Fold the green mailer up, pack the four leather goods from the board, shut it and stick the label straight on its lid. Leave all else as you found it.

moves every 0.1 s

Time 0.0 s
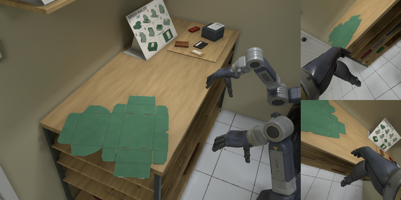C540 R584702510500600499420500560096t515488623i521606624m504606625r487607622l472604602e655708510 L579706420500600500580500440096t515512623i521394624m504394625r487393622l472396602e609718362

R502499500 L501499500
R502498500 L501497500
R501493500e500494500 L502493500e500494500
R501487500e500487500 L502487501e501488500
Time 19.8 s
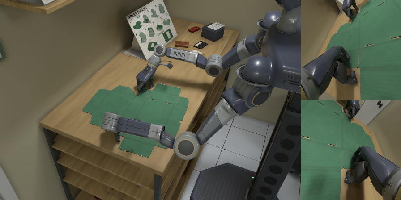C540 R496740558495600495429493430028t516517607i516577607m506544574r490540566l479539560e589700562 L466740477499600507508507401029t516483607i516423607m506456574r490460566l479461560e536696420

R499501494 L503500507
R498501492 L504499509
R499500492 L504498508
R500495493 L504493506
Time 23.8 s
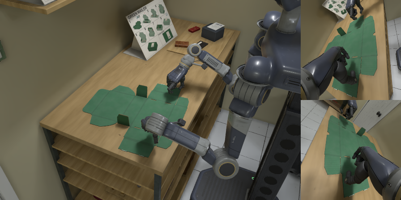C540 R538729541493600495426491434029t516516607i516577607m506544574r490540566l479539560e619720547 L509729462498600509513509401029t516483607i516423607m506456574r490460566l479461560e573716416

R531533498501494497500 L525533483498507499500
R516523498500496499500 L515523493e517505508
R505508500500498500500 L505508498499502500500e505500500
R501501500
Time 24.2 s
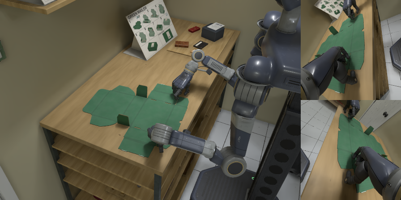C540 R544737541495600495429493430029t516516607i516577607m506544574r490540566l479539560e628722543 L514737459499600507508507401029t516483607i516423607m506456574r490460566l479461560e581719420

hold
hold
hold
R501504500 L501504500
R501509499 L501509500
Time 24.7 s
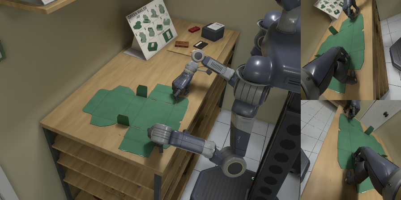C540 R544738540495600495429493430029t516516607i516577607m506544574r490540566l479539560e628722542 L514738459499600507508507401029t516483607i516423607m506456574r490460566l479461560e581719421

R500507496 L502507503
R499502493 L503502506
R498500492 L503499507
R498499492 L503498507
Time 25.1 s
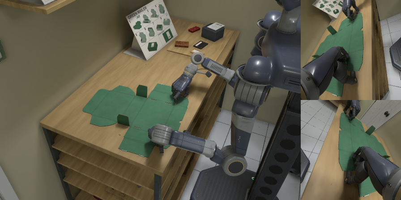C540 R544740538495600495429493430029t516516607i516577607m506544574r490540566l479539560e628722542 L514740461499600507508507401029t516484607i516423607m506456574r490460566l479461560e583720422

R499495493 L503494506
R500489494t501502499 L503488506
R499483494 L503483506
R498479492t502504498 L504480508t503497498
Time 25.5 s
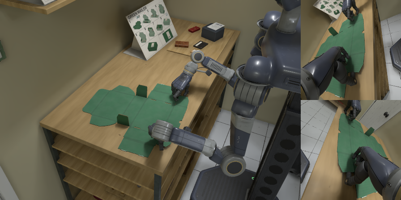C540 R543736537495600495429493430032t515514608i516577607m506544574r490540566l479539560e627722543 L515735462499600507508507401031t514486608i516423607m506456574r490460566l479461560e581719421

R497477489499500501500 L506478511502500499500t503496497
R497478486498501502500t502505498 L507478514503500500500
R496481484494502505500 L507481516508499501500t504496497
R495484484491503509500 L507484516513496501500
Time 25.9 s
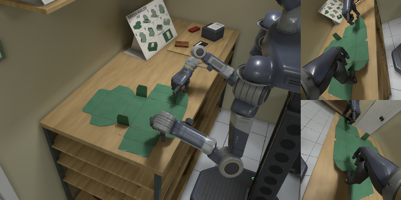C540 R541726533491599492428488431028t515517607i516577607m506544574r490540566l479539560e623721544 L516726466498599512508512401028t515482606i516423607m506456574r490460566l479461560e578718420

R496489486489504512500t502502499 L506489513516495501500t503499499
R498493489488505513500 L504492510518495502500
R498494490487505514500t501500500 L505493509519495503500t502502500
R498495489487505515500 L505494509519495503500t501503500
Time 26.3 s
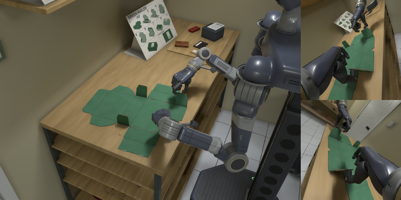C540 R539721528475595479428467439026t516520605i516577607m506544574r490540566l479539560e632723539 L518722471495594533514533407025t517480605i516423607m506456574r490460566l479461560e587722429

R498496487488505514500t501498501 L506494512518496503500t501504500
R497497484490505513500t500497501 L507496514516495503500t500504501
R495500481492505511500 L508499517513495503500t500504501
R494504480493504509500t500496501 L509503520510495503500
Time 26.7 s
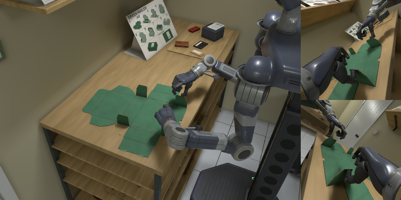C540 R536719521454582467433443452028t517517606i516577607m506544574r490540566l479539560e643722534 L520719479487582556519557420029t517483607i516423607m506456574r490460566l479461560e596723445

R494507480496504506500 L509507521506496502500t499502500
R494511481499505501500 L508511519501496500500
R494517483504504494500 L506517516493496497500
R495523487508503488500 L504523513486497495500
